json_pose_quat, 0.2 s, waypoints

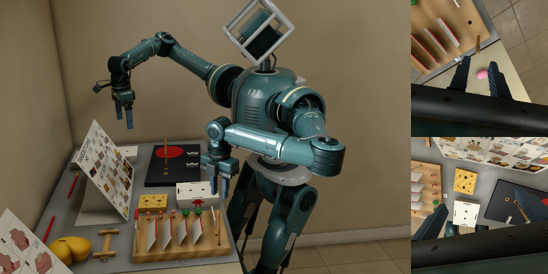R 498 -228 342, 0 0 -100, -1 -100 0, 110. L 364 229 225, 0 -1 -100, -38 93 -1, 30. Base. Camera 897 1112 836, -45 -81 -38, -87 49 -2
{"right": {"position": [0.498, -0.228, 0.342], "rotation": [0.001, -1.000, 0.003, 0.000], "gripper": 0.110}, "left": {"position": [0.364, 0.229, 0.225], "rotation": [0.001, 0.192, -0.981, 0.004], "gripper": 0.030}, "base": [0.000, 0.000, 0.000]}

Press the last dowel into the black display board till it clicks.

{"left": {"position": [0.365, 0.228, 0.199], "rotation": [0.001, 0.191, -0.982, 0.004]}}
